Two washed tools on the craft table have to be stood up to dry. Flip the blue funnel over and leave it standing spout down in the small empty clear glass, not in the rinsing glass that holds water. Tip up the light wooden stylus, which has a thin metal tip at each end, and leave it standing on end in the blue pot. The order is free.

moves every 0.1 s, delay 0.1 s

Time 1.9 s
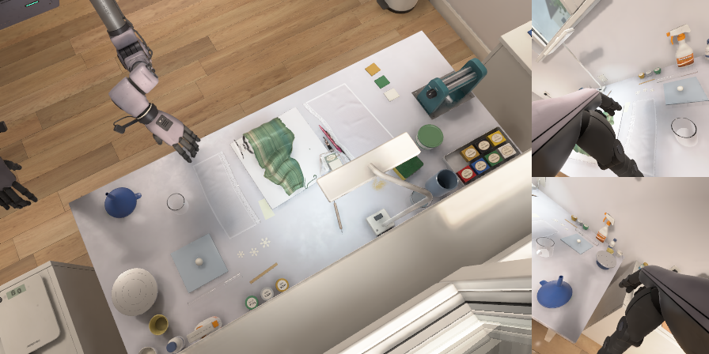C572 R326752323500600500549500413096t515488623i526605624m505606625r484606622l460602603e260756374 L432760354504599490411508546096t515512623i526395624m505394625r484394622l460398603e391758438

hold
B504499501
B514496502
B528493505
B541490507
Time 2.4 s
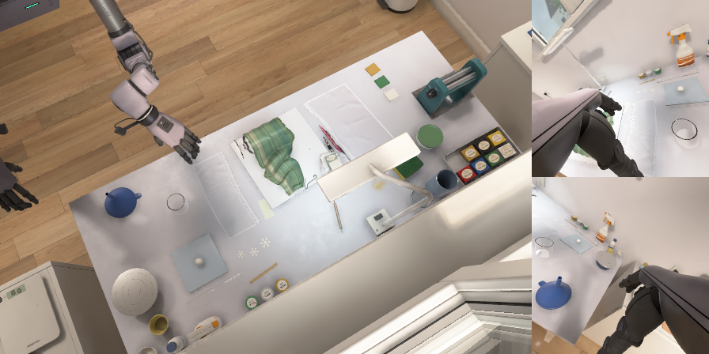C572 R328752318500600500549500413096t515488623i526605624m505606625r484606622l460602603e262756368 L434760350504599490411508545096t515512623i526395624m505394625r484394622l460398603e393758433

B550488509
B556486510
B559486510
B558486510
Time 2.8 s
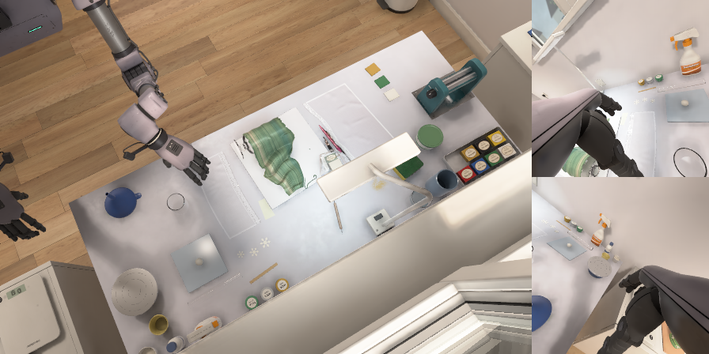C572 R339752294500600500552500415096t515488623i526605624m505606625r484606622l460602603e271756344 L444760329504599490410508542096t515512623i526395624m505394625r484394622l460398603e400758412

B553487509
B545489508
B533492506
B521495504
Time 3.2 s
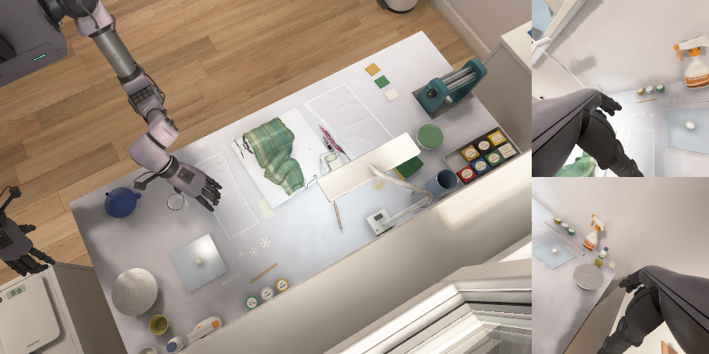C572 R349752274500600500554500416096t515488623i526605624m505606625r484606622l460602603e279756323 L453760312504599490409508540096t515512623i526395624m505394625r484394622l460398603e406758394

hold
hold
hold
hold
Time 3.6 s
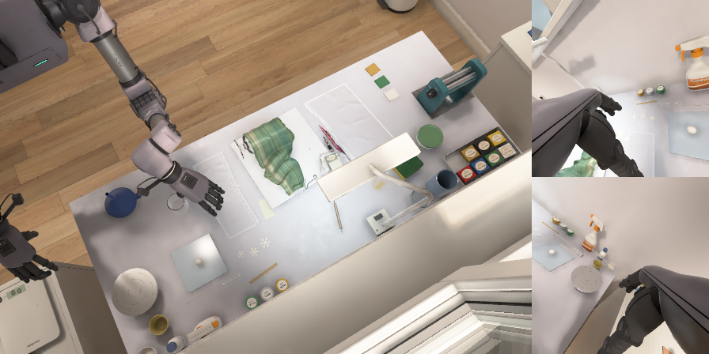C572 R349752274500600500554500416096t515488623i526605624m505606625r484606622l460602603e280756321 L453760312504599491409508540096t515512623i526395624m505394625r484394622l460398603e407758393

hold
hold
hold
hold
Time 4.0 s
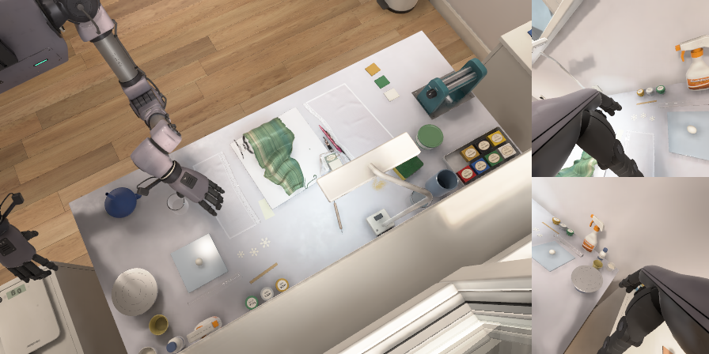C572 R349752274500600500554500416096t515488623i526605624m505606625r484606622l460602603e280756321 L453760312504599490409508540096t515512623i526395624m505394625r484394622l460398603e407758393

R500499500 L500499500
R500495500e500495500 L500495500e500495500
R500489500e500489500 L500489500e500489500
R500488500e500487501 L500487500e500487500
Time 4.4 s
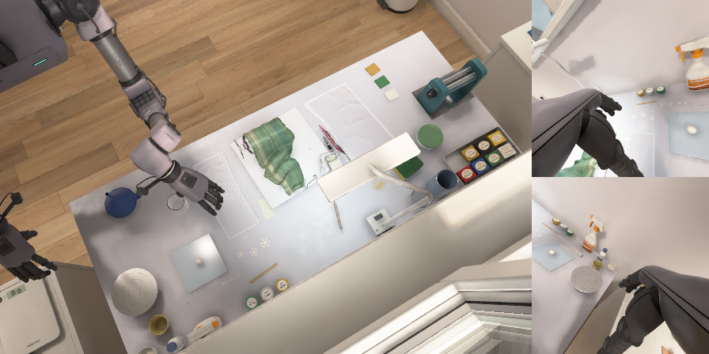C572 R349749274500600500554500416096t515488623i526605624m505606625r484606622l460602603e280754321 L453757312504599490409508540096t515512623i526395624m505394625r484394622l460398603e407756393

R500493500e500492501 L500493500e500492500
hold
hold
hold
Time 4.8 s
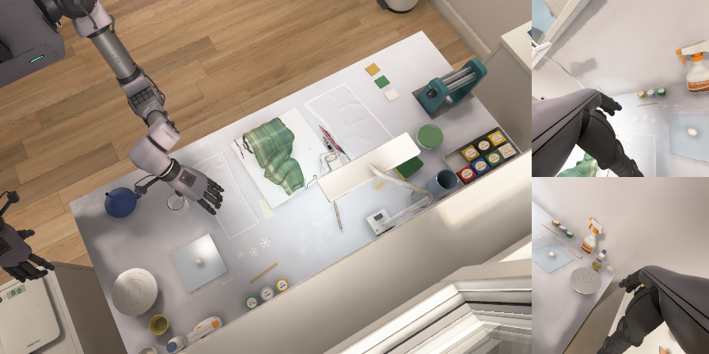C572 R349748274500600500554500416096t515488623i526605624m505606625r484606622l460602603e280752321 L453756312504599490409508540096t515512623i526395624m505394625r484394622l460398603e407754393

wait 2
Rr500495501
Rr502472499l503485506
Rr505441477l510454501
Rr504442451l513438476
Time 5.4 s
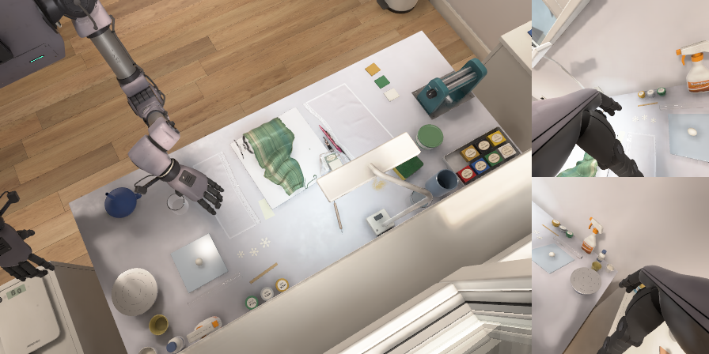C572 R349748274500600500554500416096t515488623i526605624m505606625r487573619l465582610e280752321 L453756312504599490409508540096t515512623i526395624m505394625r484394622l460398603e407754393

Rr502468452l509455453
Rr500493469
Rr500500488l500499481
Rl500500495
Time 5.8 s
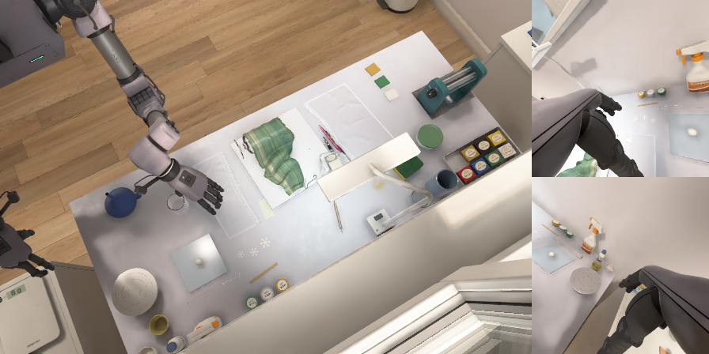C572 R349748274500600500554500416096t515488623i526605624m505606625r489540568l473537563e280752321 L453756312504599490409508540096t515512623i526395624m505394625r484394622l460398603e407754393

Rl500501496
Rr500500499 Lr500505501
Lr502528499l503515506
Lr505559477l510546501
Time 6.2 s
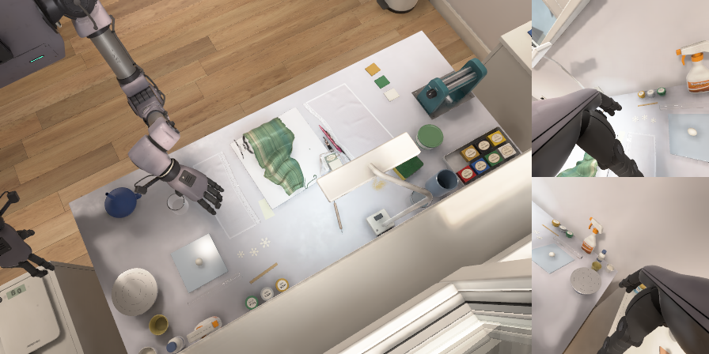C572 R349748274500600500554500416096t515488623i526605624m505606625r489540566l473538560e280752321 L453756312504599490409508540096t515512623i526395624m505394625r485403623l461401605e407754393

Lr504558452l513562476
Lr502533448l509545453
hold
Lr500501491l500501481
